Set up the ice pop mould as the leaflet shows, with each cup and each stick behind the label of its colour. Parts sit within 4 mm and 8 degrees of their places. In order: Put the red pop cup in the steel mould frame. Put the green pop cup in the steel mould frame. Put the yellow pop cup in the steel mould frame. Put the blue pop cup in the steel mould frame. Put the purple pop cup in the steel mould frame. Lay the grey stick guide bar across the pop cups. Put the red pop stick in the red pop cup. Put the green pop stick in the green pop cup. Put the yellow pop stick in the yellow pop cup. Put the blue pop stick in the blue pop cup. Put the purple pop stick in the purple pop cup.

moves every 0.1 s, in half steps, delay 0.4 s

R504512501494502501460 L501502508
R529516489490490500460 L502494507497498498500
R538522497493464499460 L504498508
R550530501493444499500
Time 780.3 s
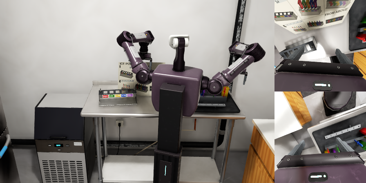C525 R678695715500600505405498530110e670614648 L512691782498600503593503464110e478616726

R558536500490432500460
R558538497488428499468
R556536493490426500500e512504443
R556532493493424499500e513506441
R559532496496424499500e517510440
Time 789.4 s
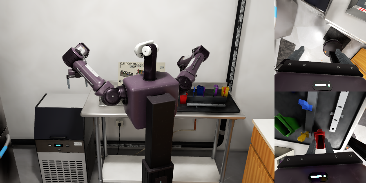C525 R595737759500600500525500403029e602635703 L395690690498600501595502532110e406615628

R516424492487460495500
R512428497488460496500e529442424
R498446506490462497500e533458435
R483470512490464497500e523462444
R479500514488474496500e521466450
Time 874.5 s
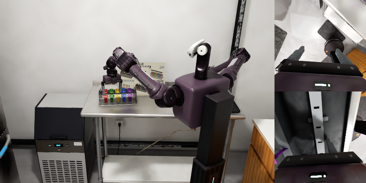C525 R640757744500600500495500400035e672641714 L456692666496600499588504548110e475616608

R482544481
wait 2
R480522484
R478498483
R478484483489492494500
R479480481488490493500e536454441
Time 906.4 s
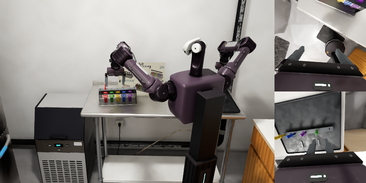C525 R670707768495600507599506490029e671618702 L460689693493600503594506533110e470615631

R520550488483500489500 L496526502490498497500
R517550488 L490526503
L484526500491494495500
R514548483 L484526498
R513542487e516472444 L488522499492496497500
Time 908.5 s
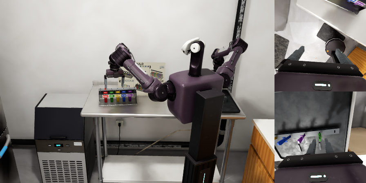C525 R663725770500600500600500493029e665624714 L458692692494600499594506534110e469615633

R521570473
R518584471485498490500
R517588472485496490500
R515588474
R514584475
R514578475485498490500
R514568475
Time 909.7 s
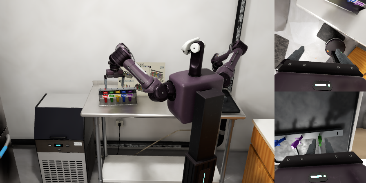C525 R662735769500600500600500494029e667628716 L458692692494600499594506534110e469615633

R514554475485498490500
hold
hold
hold
hold
R518532476
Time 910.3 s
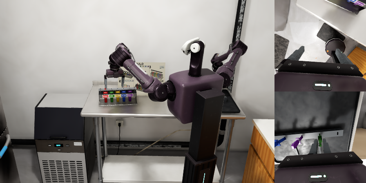C525 R662735769500600500600500494010e666628716 L458692692494600499594506534110e469615633

R520508478
R523492477483502489500
R522482479483504489500
R519466482484512488500
R514452485483520489500e533456422
R496448492483528489500e538470428
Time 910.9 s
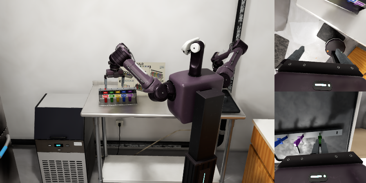C525 R662730769500600500600500495006e666626715 L458692692494600499594506534110e469615633

R468452498485532490500e522468439
R435482505485530490500e510470455
R408516514487530490500
R398534520489530491500
R400536524489530494500
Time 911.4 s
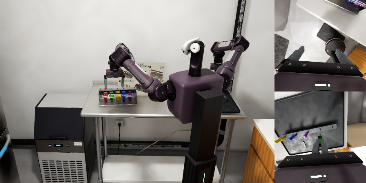C525 R661709769500600500599500484006e665619709 L458692692494600499594506534110e469615633

R418532527492528497500
R437526529494524498500e540496475
R459520526496518499500e557500473
R476516527496514499500e563494465
R495514526497512500500
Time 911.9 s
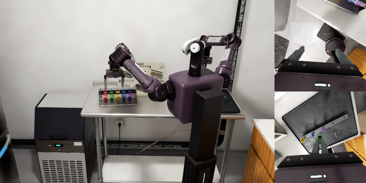C525 R632696774500600500590500456006e651616715 L458692692494600499594506534110e470615633

hold
hold
hold
hold
hold
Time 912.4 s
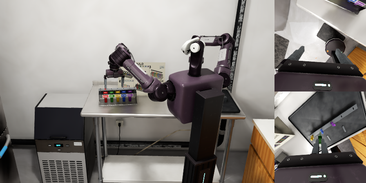C525 R619697776500600500585500447006e645618720 L458692692494600499594506534110e469615633

R511512521
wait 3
B501502503
B506507511
B512514524
B518522537
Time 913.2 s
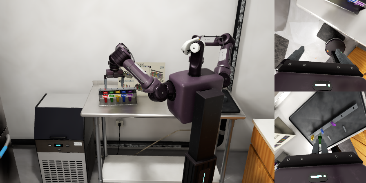C525 R619697775499600500584501447006e646618720 L458692692494600499594506534110e469615633

B524529548
R508514522 L484526495 B531536557
R518512516497506498500 L503518492 B534541565
R529506502497502500500 L529500492497500500500 B536544571
R536488483501498506500 L541464494505500506500 B540548574
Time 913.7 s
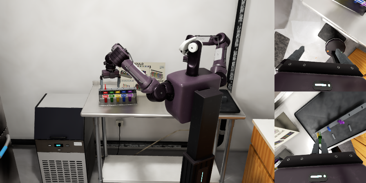C525 R603697780499600500588501452006e633618725 L448691686494600499591506540110e463615627

R524478473503496505500 L529456492507502508500 B539548571
R501486476 L509484489 B533546573
R491496483500498500500 B529543573
L499506492 B528539566
B528535556
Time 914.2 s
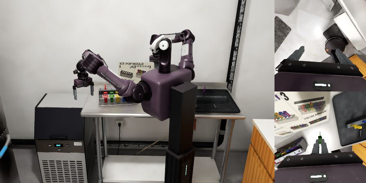C525 R534699789501600498597498474006e587618741 L407694658497600496577505563110e440615597

R542510540496500505500 B524529547
B518522537
B512514526
L507492511 B506507515
hold
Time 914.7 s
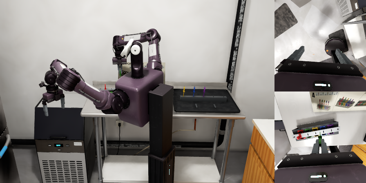C525 R461696768503600501600497502006e536618743 L372696609498600498559502581110e427613564

L486504502
hold
hold
hold
hold
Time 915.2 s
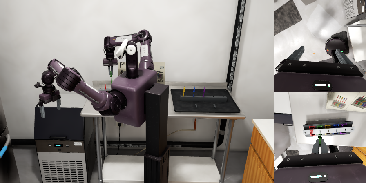C525 R447697766501600499599500511006e520619743 L372692600497600495553506585110e425612555

L499498507
R495496503
L498498509
hold
R512506504 L505500506
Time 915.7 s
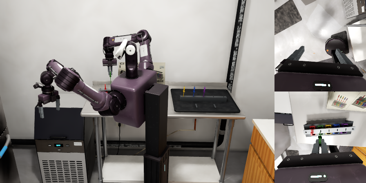C525 R446698766501600499599499511006e519619743 L371692601497600495553506585110e424612556

R515514504502502501500
R509512505
R503510505 L500496510
R499510507
R497506508499502502500
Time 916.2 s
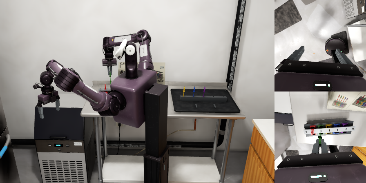C525 R446698765501600500599499511006e520619743 L371693600497600496553505585110e424612555

hold
hold
R501496506
hold
R498498506500500500500
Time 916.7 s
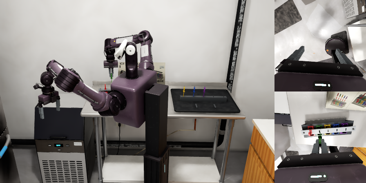C525 R448701765500600500600500509006e522620744 L371693600497600496553505585110e424612555

hold
hold
hold
R499498507
R501496508
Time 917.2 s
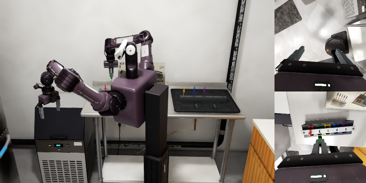C525 R448701765500600500600500509006e522620744 L371693600497600496553505585110e425612555

R501494511
hold
hold
hold
R497498508
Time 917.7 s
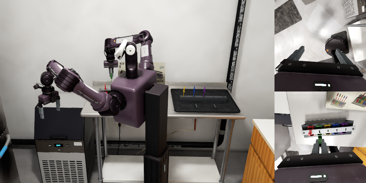C525 R448701765500600500600500509006e522620744 L371693600497600496553505585110e425612555

R495500509
R494500508
R493500509
R493500509
R495504506
R498506506
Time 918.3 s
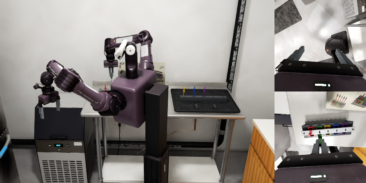C525 R448701766501600500600499509006e522620744 L371693600497600496553505585110e425612555

R498506506
R498506506
R499508504
R499508504
R498506506
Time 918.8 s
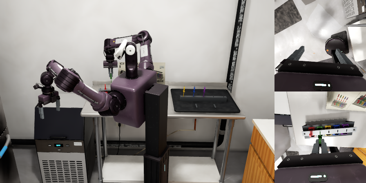C525 R447702766500600500600500509006e520620744 L371693600497600496553505585110e425612555

R499506507
R509502505500500500500 L502500507
hold
hold
L503496510
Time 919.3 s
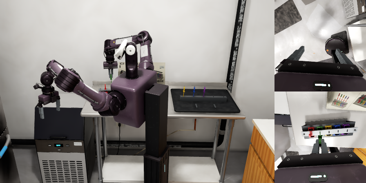C525 R447703766500600501600500509006e520621745 L371693600497600496553505585110e425612555

hold
hold
R502490507
R502482507
R498478509
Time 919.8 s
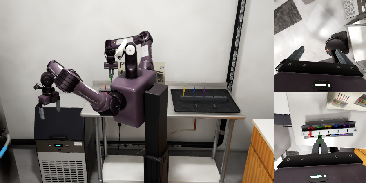C525 R448704766499600501600501510006e523622745 L372693599497600496553505585110e425612554

R493480509
hold
hold
hold
hold
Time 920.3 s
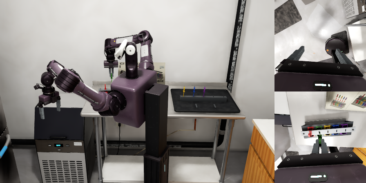C525 R448701766501600501600499509006e522620744 L372693599497600496553505585110e425612554

hold
hold
hold
R496500505
R495504503
R495506503
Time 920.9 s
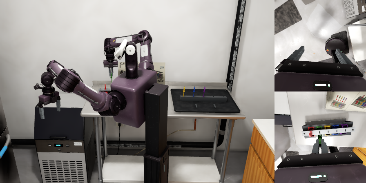C525 R448700766501600501600499509006e521620743 L372693599497600496553505585110e425612555

R496508505
R498508506
R498508506
R498506506
R498506506
R498508506
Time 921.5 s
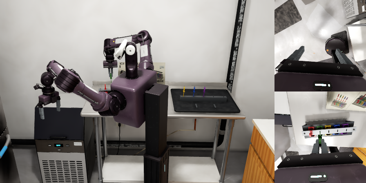C525 R447702766501600501600499509006e520620744 L372693599497600496553505585110e425612554

R499508507
hold
hold
hold
R498518506
